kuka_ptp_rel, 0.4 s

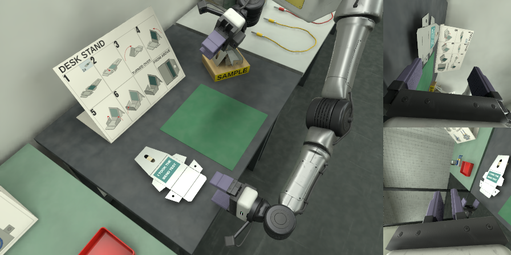R joints 94 0 -99 110 13 -93 -11, 500 150 350, 95 25 -21, -10 -41 -91, 19. L joints 40 31 -6 37 111 -87 -8, 630 392 101, 38 -92 -12, 5 -11 99, 94. Torso joints 417. Camera 842 590 779, -32 -49 -81, -83 55 0

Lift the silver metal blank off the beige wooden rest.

R: PTP_REL {A1 0.02, A2 0.02, A3 0.01, A4 -0.03, A5 0.00, A6 0.05, A7 -0.02}
L: PTP_REL {A1 4.07, A2 -3.63, A3 -1.30, A4 -10.37, A5 -1.97, A6 0.03, A7 -6.86}
